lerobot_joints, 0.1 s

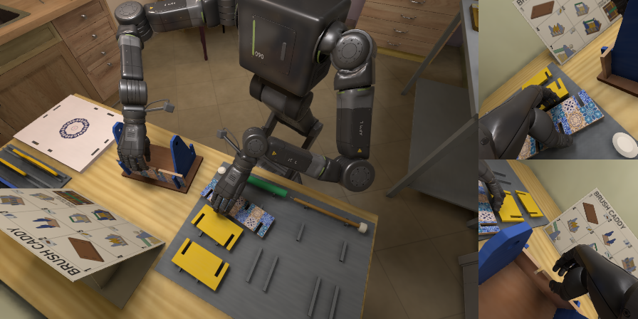R joints 86 42 -97 97 65 -44 26, 541 -123 115, 8 -3 -100, 78 62 4, 16, tips 16 30 124, 21 63 126, 4 60 125, -12 58 121, -28 60 109. L joints 30 33 -48 120 14 -88 62, 433 124 47, 3 -10 -99, -99 -11 -2, 77, tips 15 -3 125, 21 -95 126, 4 -97 125, -13 -97 122, -28 -96 107. Torso joints 346. Base. Camera 637 382 720, -42 -39 -82, -67 74 -1
{"right_j1.pos": 85.7, "right_j2.pos": 42.0, "right_j3.pos": -97.5, "right_j4.pos": 97.1, "right_j5.pos": 64.5, "right_j6.pos": -44.3, "right_j7.pos": 26.2, "right_grip.pos": 17, "right_thumb_x.pos": 15.7, "right_thumb_y.pos": 30.0, "right_thumb_z.pos": 124.2, "right_index_x.pos": 21.4, "right_index_y.pos": 62.6, "right_index_z.pos": 125.9, "right_middle_x.pos": 4.1, "right_middle_y.pos": 60.5, "right_middle_z.pos": 125.0, "right_ring_x.pos": -12.1, "right_ring_y.pos": 58.4, "right_ring_z.pos": 121.0, "right_little_x.pos": -28.0, "right_little_y.pos": 59.7, "right_little_z.pos": 108.9, "left_j1.pos": 29.7, "left_j2.pos": 33.1, "left_j3.pos": -47.8, "left_j4.pos": 120.3, "left_j5.pos": 14.4, "left_j6.pos": -88.0, "left_j7.pos": 62.5, "left_grip.pos": 81, "left_thumb_x.pos": 15.1, "left_thumb_y.pos": -3.3, "left_thumb_z.pos": 124.9, "left_index_x.pos": 21.1, "left_index_y.pos": -94.5, "left_index_z.pos": 125.9, "left_middle_x.pos": 3.8, "left_middle_y.pos": -96.6, "left_middle_z.pos": 125.4, "left_ring_x.pos": -12.6, "left_ring_y.pos": -97.0, "left_ring_z.pos": 121.7, "left_little_x.pos": -27.7, "left_little_y.pos": -96.2, "left_little_z.pos": 106.5, "t1.pos": 345.9, "forward.pos": 0.0, "left.pos": 0.0, "turn_left.pos": 0.0}

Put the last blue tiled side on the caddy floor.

{"right_j1.pos": 89.3, "right_j2.pos": 42.6, "right_j3.pos": -96.2, "right_j4.pos": 98.2, "right_j5.pos": 68.9, "right_j6.pos": -47.6, "right_j7.pos": 24.5, "right_grip.pos": 38, "right_thumb_x.pos": 15.1, "right_thumb_y.pos": 21.1, "right_thumb_z.pos": 124.0, "right_index_x.pos": 21.4, "right_index_y.pos": 71.8, "right_index_z.pos": 125.2, "right_middle_x.pos": 4.1, "right_middle_y.pos": 72.1, "right_middle_z.pos": 125.0, "right_ring_x.pos": -12.0, "right_ring_y.pos": 70.9, "right_ring_z.pos": 121.3, "right_little_x.pos": -28.0, "right_little_y.pos": 72.4, "right_little_z.pos": 109.4, "left_j1.pos": 29.5, "left_j2.pos": 33.0, "left_j3.pos": -48.0, "left_j4.pos": 119.8, "left_j5.pos": 14.0, "left_j6.pos": -87.4, "left_j7.pos": 62.6, "left_grip.pos": 86, "left_thumb_x.pos": 15.0, "left_thumb_y.pos": 1.5, "left_thumb_z.pos": 124.3, "left_index_x.pos": 21.0, "left_index_y.pos": -95.3, "left_index_z.pos": 125.7, "left_middle_x.pos": 3.8, "left_middle_y.pos": -95.6, "left_middle_z.pos": 125.5, "left_ring_x.pos": -12.7, "left_ring_y.pos": -96.2, "left_ring_z.pos": 121.7, "left_little_x.pos": -27.8, "left_little_y.pos": -96.5, "left_little_z.pos": 106.7, "t1.pos": 346.4, "forward.pos": 0.1, "left.pos": 0.0, "turn_left.pos": 0.0}
